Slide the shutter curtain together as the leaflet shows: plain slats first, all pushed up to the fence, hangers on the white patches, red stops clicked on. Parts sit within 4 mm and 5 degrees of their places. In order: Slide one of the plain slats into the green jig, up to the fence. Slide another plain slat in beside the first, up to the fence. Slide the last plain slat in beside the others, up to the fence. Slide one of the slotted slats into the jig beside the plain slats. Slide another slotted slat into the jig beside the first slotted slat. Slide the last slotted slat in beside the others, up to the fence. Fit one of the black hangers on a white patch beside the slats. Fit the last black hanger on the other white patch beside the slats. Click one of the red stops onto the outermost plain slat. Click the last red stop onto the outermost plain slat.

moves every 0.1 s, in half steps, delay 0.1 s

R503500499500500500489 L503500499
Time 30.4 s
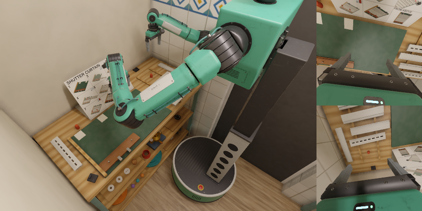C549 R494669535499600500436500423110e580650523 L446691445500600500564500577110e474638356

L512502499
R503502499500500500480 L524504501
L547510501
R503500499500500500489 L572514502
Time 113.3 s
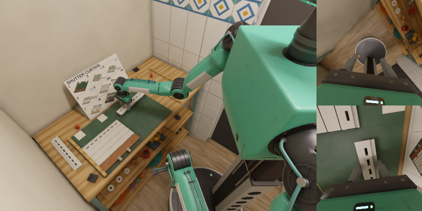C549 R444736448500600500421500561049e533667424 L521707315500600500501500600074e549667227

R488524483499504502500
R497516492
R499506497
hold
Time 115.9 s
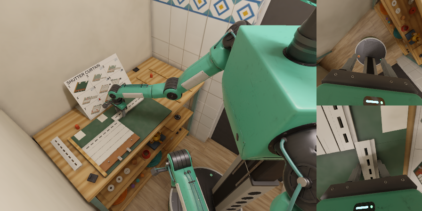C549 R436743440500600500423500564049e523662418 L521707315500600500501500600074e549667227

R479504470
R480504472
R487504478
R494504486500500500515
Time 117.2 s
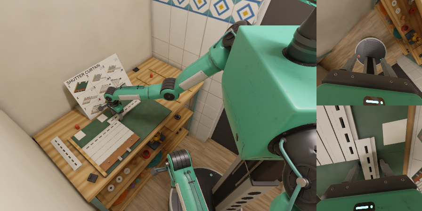C549 R433741435500600500423500564064e520660415 L521707315500600500501500600074e549667227

R557488566500500500474
R567494580
R574500586500500500477
R577502587
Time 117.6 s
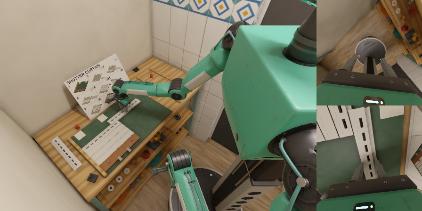C549 R444738449500600500423500564037e532666422 L521707315500600500501500600074e549667227

R574502586500500500491
R575502588
R572502585e552502548
R564506574
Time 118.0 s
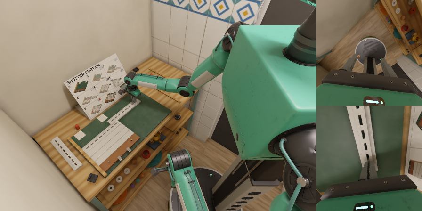C549 R460738469500600500423500564004e545669432 L521707315500600500501500600074e549667227

R551510559
R536514536
R515516514
R496516494
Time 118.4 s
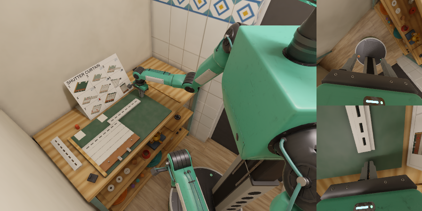C549 R471740482500600500423500564004e552669439 L521707315500600500501500600074e549667227

R481510475
R469506458
R459502448
R447502436
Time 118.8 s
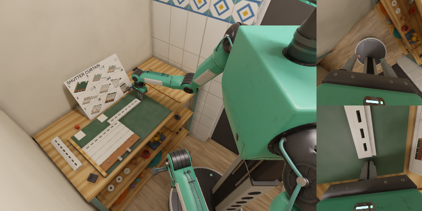C549 R468743478500600500423500564004e549669436 L521707315500600500501500600074e549667227

R441500426
R434500418
R431500414
R426500410
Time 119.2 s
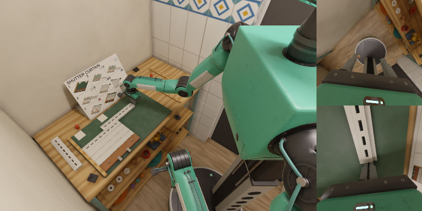C549 R455743462500600500423500564004e539668429 L521707315500600500501500600074e549667227

R428502411
R432500417
R441500426500500500500
R455500442
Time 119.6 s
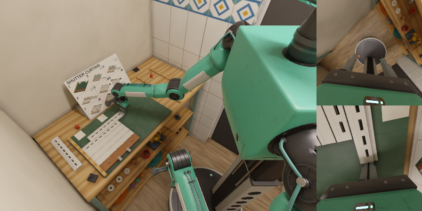C549 R439743443500600500423500564004e525663419 L521707315500600500501500600074e549667227

R466500456
R478500471
R488500483
R494500490
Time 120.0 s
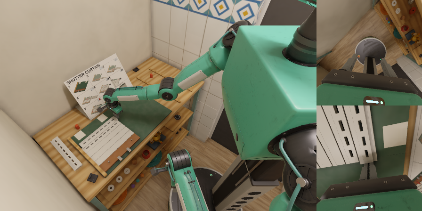C549 R430743433501600500423500564004e516658414 L521707315500600500501500600074e549667227

R496500494
hold
hold
hold
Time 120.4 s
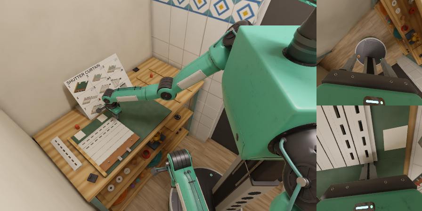C549 R429743432501600500423500564004e515657413 L521707315500600500501500600074e549667227

R504498502
R506496505500500500505
R515484514
R522472520500500500531
R522462522
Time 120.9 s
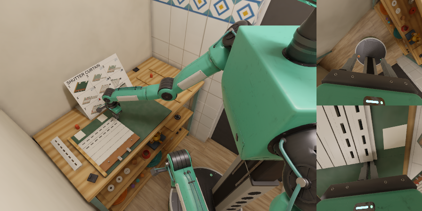C549 R430741433501600501423500564007e517659414 L521707315500600500501500600074e549667227

R520458519499502502540e530518517
R513466513e522512515
R510480507
R504490502
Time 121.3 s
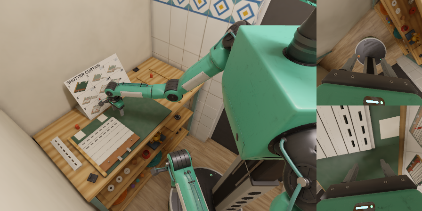C549 R434733437500600500424500564068e524663417 L521707315500600500501500600074e549667227

hold
hold
hold
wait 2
R507500508500494500500
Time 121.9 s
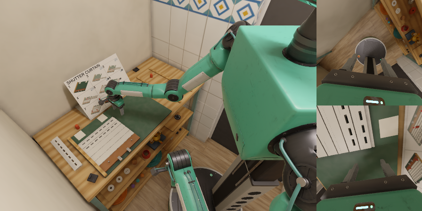C549 R435732437500600500424500565068e525663417 L521707315500600500501500600074e549667227

R517502524502484501500
R533504546501470503500e535510546
R548506562501454503500e553510569
R559504570501440503500e566508579
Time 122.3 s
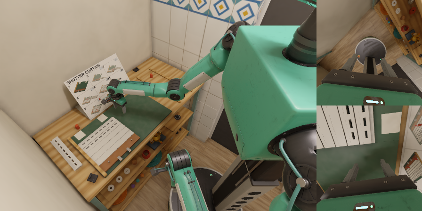C549 R438732442499600501416499555068e529665422 L521707315500600500501500600074e549667227

R566502560500434500500e569502581
R574502550501432498500e571496582
R569502536499436497500e566490570
R556502523497450496500e549488554
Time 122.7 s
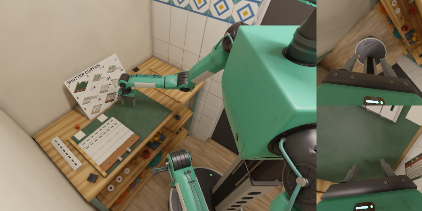C549 R452732456498600502400498509068e544666440 L521707315500600500501500600074e549667227

R537502512497468496500e530490535
R519502503498484499500
hold
hold
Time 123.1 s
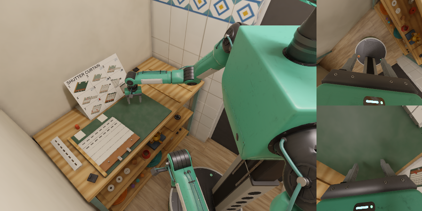C549 R460733459500600500402500481068e552664448 L521707315500600500501500600074e549667227

hold
B501499504
B504497513
B509495526
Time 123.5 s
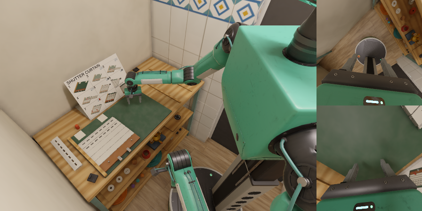C549 R459733458499600500402499480068e551664448 L521707314500600500500500600074e549667227

B514493538
B518491548
B521489557
B523488565
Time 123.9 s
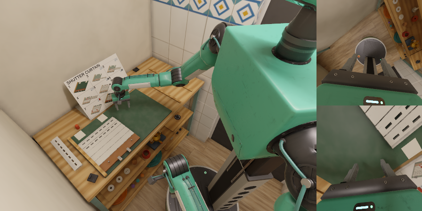C549 R438733443499600500405499468068e534664445 L517707308500600500487500599074e555667226

B525487571
B526487574
B527487574
B527487574
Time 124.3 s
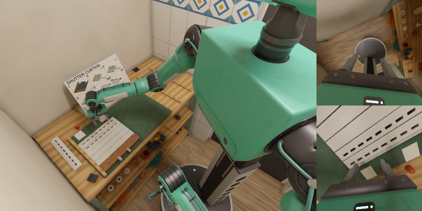C549 R406733411500600500414500448068e500664434 L513707297500600500466500594074e568667225

B525487570
B522488562
R504498502500500500500 B520490555
B516492546
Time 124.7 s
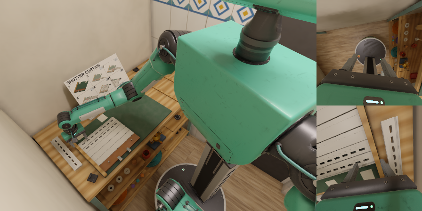C549 R383733376500600500427500432068e470664417 L511707286500600500447500585074e581667226

B512493535
R504500500 B508495522
B504498510
hold
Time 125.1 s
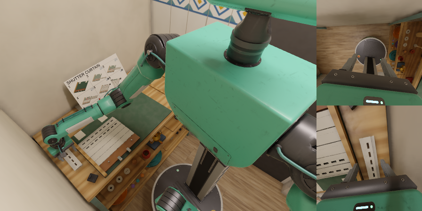C549 R376733358500600500433500425068e456664405 L512707280500600500440500580074e587667228

hold
hold
hold
hold
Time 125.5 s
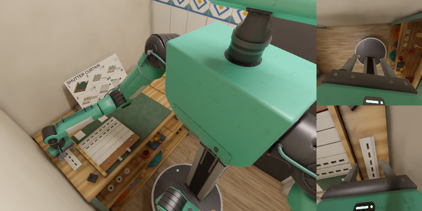C549 R376733358500600500434500425068e455664405 L512707280500600500439500580074e587667228

hold
hold
R503506499
R504514497
R502524496500498500500
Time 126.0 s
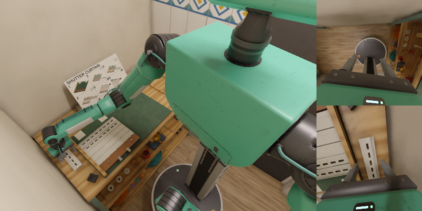C549 R376734358500600500434500425068e455664404 L512707280500600500439500580074e587667228

R502532496
R502536496
R504538497
R503530499
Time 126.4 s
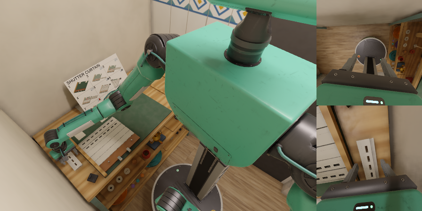C549 R376741357500600500434500425068e455664401 L512707280500600500439500580074e587667228

R503522499
R500512500
R502508501
hold
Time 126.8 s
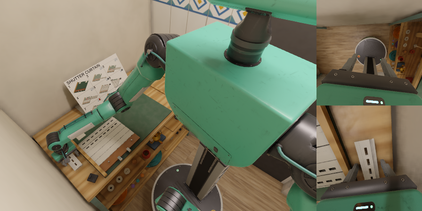C549 R376745357500600500434500425068e455665399 L512707280500600500439500580074e587667228

hold
hold
R502500501500500500460
R500500500500500500460
R500500500500500500460
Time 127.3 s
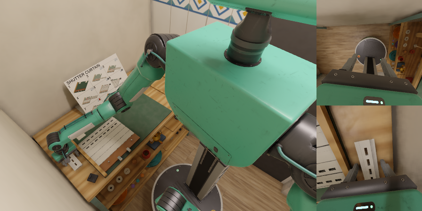C549 R376745357500600500434500425058e455665399 L512707280500600500439500580074e587667228

R502500501500500500490
R504496502500500500490
R502490501500500500490
R502476501
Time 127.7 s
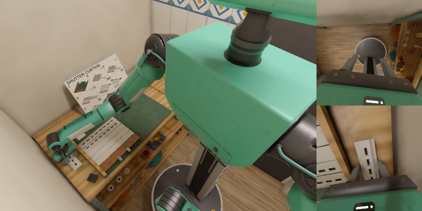C549 R376745357500600500434500425049e455665399 L512707280500600500439500580074e587667228

R502458501499502502500
R508446506500512500500
R515442514500526500500
R530452530500540500500
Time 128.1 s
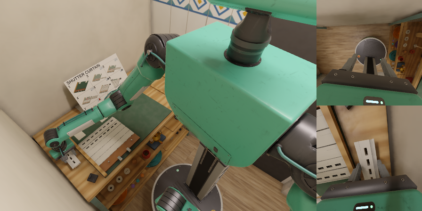C549 R376736357500600500431500427049e456665403 L512707280500600500439500580074e587667228

R547468550500554500500
R563484567500562500500
R575496584500566500500
R580504591503566499500e591516554
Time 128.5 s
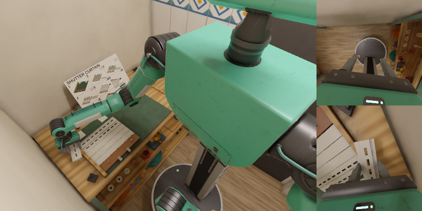C549 R386728367500600499409499459049e468668412 L512707280500600500439500580074e587667228

R580508591503562499500
R578512590500558500500
R579516593500558500500
R574514586503552499500
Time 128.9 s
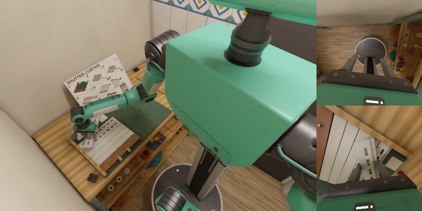C549 R403730388500600499400500506049e489671423 L512707280500600500439500580074e587667228

R566514578503546499500e581498516
R549512558500536500500e559496511
R534510539500524500500
R519504521500512500500
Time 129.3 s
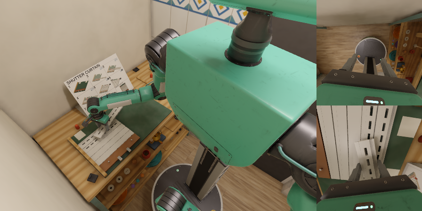C549 R417732404500600499409500541049e507671426 L512707280500600500439500580074e587667228

R507502508
hold
hold
hold
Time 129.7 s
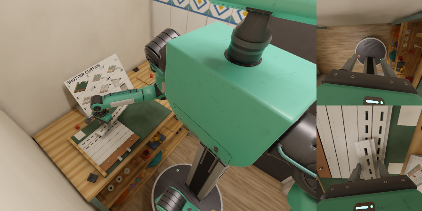C549 R419733407500600499411500546049e510671427 L512707280500600500439500580074e587667228

hold
hold
R501502498
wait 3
B498498495
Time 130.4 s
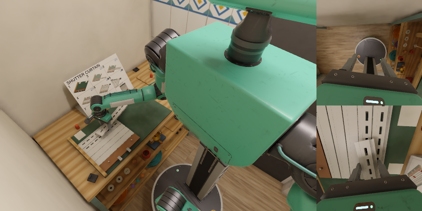C549 R419733407500600499411500545049e510671426 L512707280500600500439500580074e587667228

B494491482
B488482464
R501504507500500500500 B484475451
B481472445
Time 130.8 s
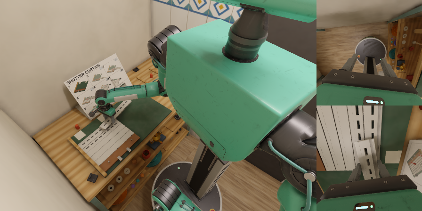C549 R424733423500600500415500552049e514671434 L507707290500600500446500584074e581667232

B482473447
B486479457
B492488474
hold
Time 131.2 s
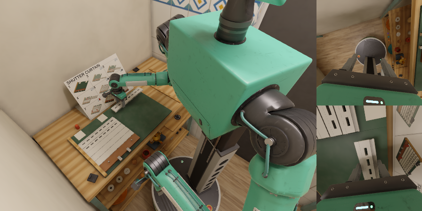C549 R437734456500600499423500564049e529671453 L500707313500600499458501591074e563667243

hold
hold
hold
hold
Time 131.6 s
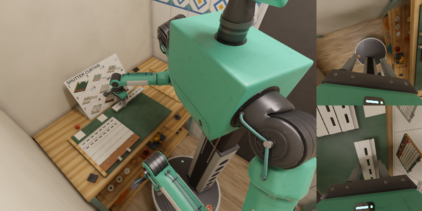C549 R437733456500600500423500564049e530671455 L500707311500600500459500591074e561667244

hold
hold
hold
R498504495
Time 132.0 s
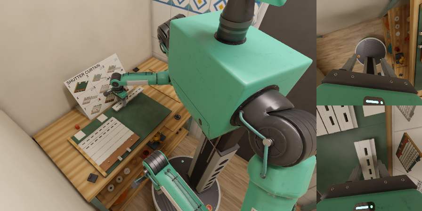C549 R437733456500600500423500564049e530671455 L500707312500600500459500591074e561667244

R495510493
R491518487
R488524483
R490524484
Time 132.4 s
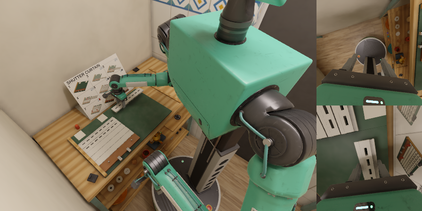C549 R436736454500600500423500564049e529672454 L500707312500600500459500591074e561667244

R493522488
R497516492
R500510496
hold
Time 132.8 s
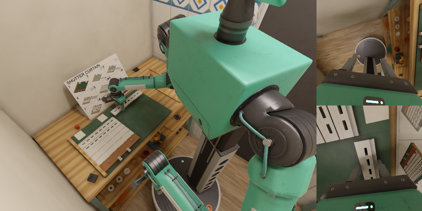C549 R434740452500600500423500564049e526674451 L500707312500600500459500591074e561667244

R500502500
R500500500
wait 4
R504500502
hold
